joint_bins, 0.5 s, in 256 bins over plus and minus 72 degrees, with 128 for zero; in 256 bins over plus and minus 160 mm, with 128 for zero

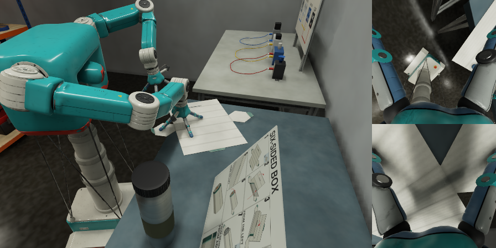R joints 74 13 -77 69 73 -80 -41, 466 3 787, 1 0 -100, -37 93 0, 126, tips 0 -105 99, 105 0 99, 0 105 99, -105 0 100. L joints 91 58 -105 130 -112 65 93, 364 208 854, 18 4 -98, 98 -7 17, 126, tips 0 105 99, 104 0 100, 0 -104 100, -104 0 101. Torso joints 427. Base. Camera 451 -826 1430, 3 80 -60, 100 -6 -2

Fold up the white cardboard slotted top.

128 128 128 128 128 128 128 255 128 128 128 128 128 128 128 128 128 127 128 127 125 143 124 103 137 107 63 255 128 128 128 128 128 128 128 128 128 128 128 128 127 128 128 128
